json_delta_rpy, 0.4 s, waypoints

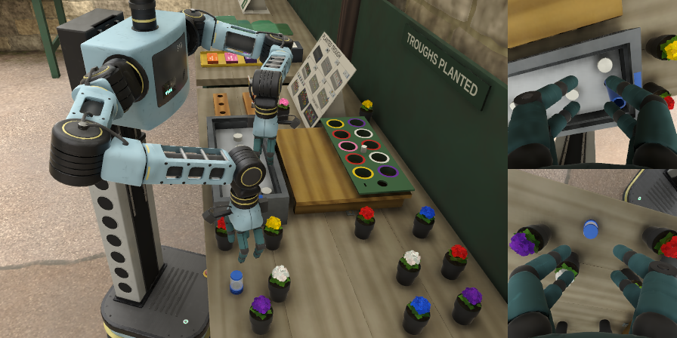R 423 -328 146, 0 1 -100, -62 79 1, 48, tips 19 -33 131, 19 32 131, -19 32 131, -19 -32 131. L 388 -15 183, 1 -1 -100, 16 -99 1, 32, tips 19 24 131, 19 -25 131, -19 -24 131, -19 23 131. Base. Camera 620 -992 862, -21 78 -59, 96 28 2

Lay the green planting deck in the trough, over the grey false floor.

{"right": {"position": {"x": 2.6, "y": -0.8, "z": -59.5}, "rotation": {"roll": -0.4, "pitch": -0.1, "yaw": 0.5}, "grip": 0.44, "thumb": {"thumb_x": 0.0, "thumb_y": -0.2, "thumb_z": 0.0}, "index": {"index_x": 0.0, "index_y": 0.6, "index_z": 0.7}, "middle": {"middle_x": 0.0, "middle_y": 0.6, "middle_z": 0.7}, "ring": {"ring_x": 0.0, "ring_y": -0.5, "ring_z": 0.7}}, "left": {"position": {"x": 74.3, "y": 70.4, "z": -4.9}, "rotation": {"roll": 0.4, "pitch": -1.3, "yaw": 4.2}, "grip": 0.27, "thumb": {"thumb_x": 0.0, "thumb_y": -0.1, "thumb_z": 0.5}, "index": {"index_x": 0.0, "index_y": 1.8, "index_z": 0.5}, "middle": {"middle_x": 0.0, "middle_y": 0.8, "middle_z": 0.5}, "ring": {"ring_x": 0.0, "ring_y": -0.8, "ring_z": 0.5}}, "base": {"forward": 0.0, "left": -0.3, "turn_left": 0.0}}
